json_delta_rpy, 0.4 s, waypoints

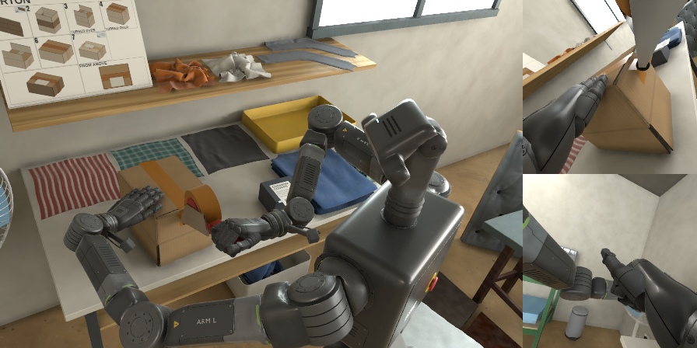R 267 205 1079, 4 82 -58, 41 51 76, 0, tips 67 94 80, 22 41 72, 5 37 68, -12 37 69, -29 51 81. L 597 165 934, 12 -46 -88, -23 85 -47, 29, tips 50 -106 74, 27 -145 95, 5 -153 102, -18 -148 94, -40 -124 84. Base. Camera -155 684 1805, 47 -65 -60, -76 -64 10

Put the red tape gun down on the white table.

{"right": {"position": {"x": 20.6, "y": -8.8, "z": 40.0}, "rotation": {"roll": 2.0, "pitch": 9.0, "yaw": 0.2}, "thumb": {"thumb_x": -1.4, "thumb_y": 1.5, "thumb_z": 0.0}, "index": {"index_x": 0.2, "index_y": 0.4, "index_z": -3.1}, "middle": {"middle_x": 0.0, "middle_y": 3.3, "middle_z": -5.4}, "ring": {"ring_x": 0.3, "ring_y": 2.4, "ring_z": -5.1}, "little": {"little_x": 0.2, "little_y": -0.1, "little_z": -0.6}}, "left": {"position": {"x": -0.7, "y": 0.2, "z": -5.4}, "rotation": {"roll": 1.5, "pitch": 0.0, "yaw": -0.3}, "grip": 0.28, "thumb": {"thumb_x": -0.3, "thumb_y": 0.5, "thumb_z": 1.2}, "index": {"index_x": 0.0, "index_y": -0.1, "index_z": 0.2}, "middle": {"middle_x": 1.3, "middle_y": 3.3, "middle_z": 3.7}, "ring": {"ring_x": 0.0, "ring_y": -0.1, "ring_z": 0.0}, "little": {"little_x": 0.0, "little_y": 0.8, "little_z": 0.5}}, "base": {"forward": -0.3, "left": 0.2, "turn_left": 0.0}}
